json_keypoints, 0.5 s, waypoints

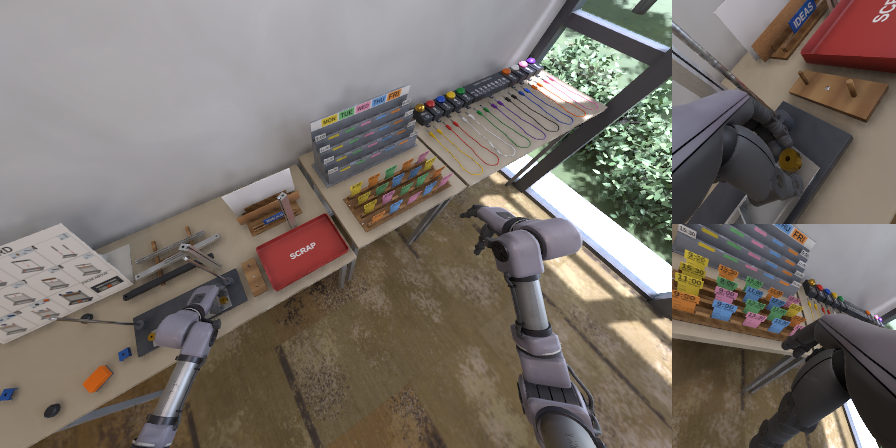R 500 -400 286, 0 0 -100, 100 0 0, 96, tips 15 -12 123, 26 105 124, 5 106 125, -16 106 122, -40 102 103. L 342 407 46, -1 -1 -100, -100 -10 1, 32, tips 15 -22 124, 22 -70 125, 5 -69 125, -11 -40 66, -27 -38 59. Base. Head 0 63. Camera 223 0 885, 45 0 -89, 0 -100 0
{"right": {"points": [499.9, -399.9, 406.2, 441.9, -400.0, 286.2, 557.9, -400.0, 286.2], "thumb": [15.0, -12.1, 123.1], "index": [25.9, 105.4, 124.4], "middle": [5.0, 106.3, 125.3], "ring": [-16.1, 106.2, 121.7], "little": [-39.7, 102.0, 103.2]}, "left": {"points": [343.7, 407.4, 166.3, 316.5, 404.0, 46.6, 368.4, 409.0, 46.0], "thumb": [14.6, -22.4, 124.3], "index": [22.5, -69.5, 125.2], "middle": [5.0, -69.5, 125.0], "ring": [-11.3, -39.8, 65.9], "little": [-27.1, -37.7, 59.4]}, "base": [0.0, 0.0, 0.000], "head": [0.000, 1.100]}

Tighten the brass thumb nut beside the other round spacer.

{"right": {"points": [500.1, -399.8, 406.0, 442.1, -399.8, 286.0, 558.1, -399.9, 286.0], "thumb": [15.0, -12.0, 123.1]}, "left": {"points": [343.7, 406.2, 167.1, 323.4, 394.9, 47.0, 365.0, 417.6, 47.2], "thumb": [14.7, -25.5, 124.3], "index": [22.5, -67.1, 124.8], "middle": [5.0, -67.9, 125.7], "ring": [-11.4, -39.8, 65.8], "little": [-27.1, -36.7, 59.3]}}
